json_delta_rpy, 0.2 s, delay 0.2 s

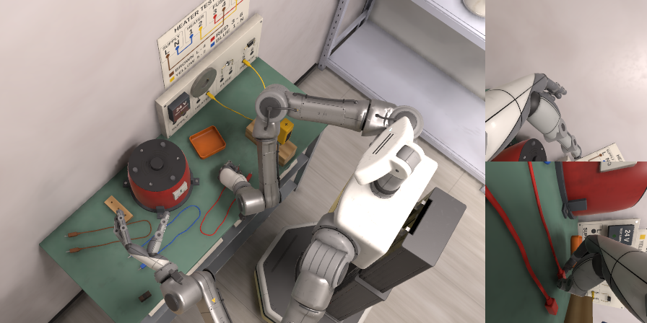R 496 12 15, 15 -71 -69, 98 17 5, 3, tips 16 35 135, 17 62 136, 7 47 81, -11 43 71. L 526 417 447, 57 -81 15, -82 -57 3, 104, tips 9 10 133, 25 -112 135, 7 -113 135, -11 -113 131. Base. Camera 135 641 1755, 19 -36 -92, -81 -58 6

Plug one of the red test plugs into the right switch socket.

{"right": {"grip": 0.00, "thumb": {"thumb_x": 3.6, "thumb_y": 24.2, "thumb_z": -14.4}, "index": {"index_x": 5.2, "index_y": -23.4, "index_z": -16.1}, "middle": {"middle_x": 0.0, "middle_y": 0.0, "middle_z": -1.6}, "ring": {"ring_x": 0.0, "ring_y": 0.0, "ring_z": -1.5}}, "left": {"position": {"x": 0.0, "y": -0.3, "z": 0.1}}}
